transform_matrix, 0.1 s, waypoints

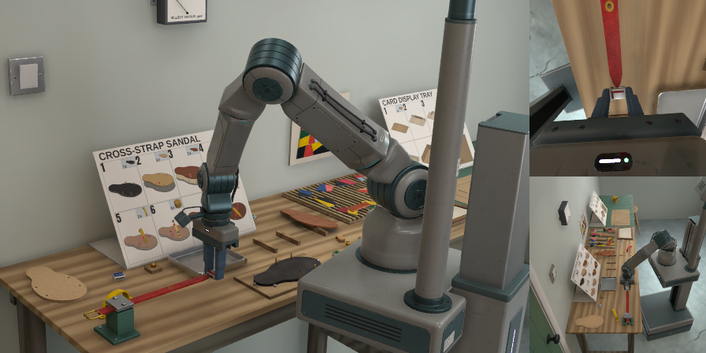R 433 136 70, 0 1 -100, 97 -25 0, 27. Base. Camera -523 1420 837, 51 -80 -32, -83 -55 4
matrix: 0.253 0.968 0.003 0.433 0.967 -0.253 0.008 0.136 0.008 0.001 -1.000 0.070; gripper: 0.027
base: 0.000 0.000 0.000

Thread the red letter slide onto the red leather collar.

matrix: 0.242 0.970 0.002 0.434 0.970 -0.242 0.011 0.140 0.011 0.000 -1.000 0.067; gripper: 0.000
base: 0.000 0.000 0.001
